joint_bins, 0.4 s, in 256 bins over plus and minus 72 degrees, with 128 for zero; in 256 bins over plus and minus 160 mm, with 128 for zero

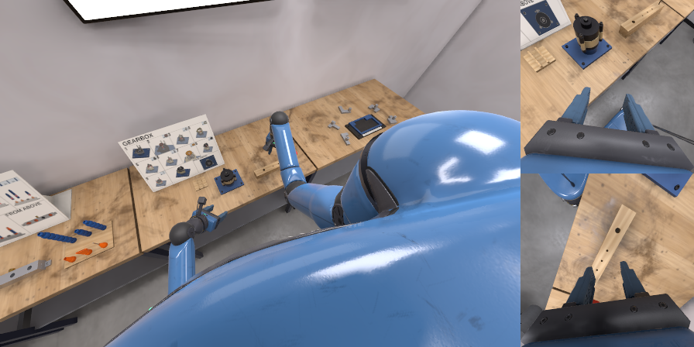R joints 17 23 84 0 -107 36, 546 -360 148, 0 0 -100, 80 60 0, 46. L joints -20 -18 120 23 -68 145, 394 20 136, 39 -52 -76, -80 -60 0, 60. Torso joints 831. Base. Camera 90 -31 881, 45 -24 -86, -47 -88 0

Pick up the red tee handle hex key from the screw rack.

145 138 114 128 132 43 126 128 128 128 128 128 128 162 128 128 128 128
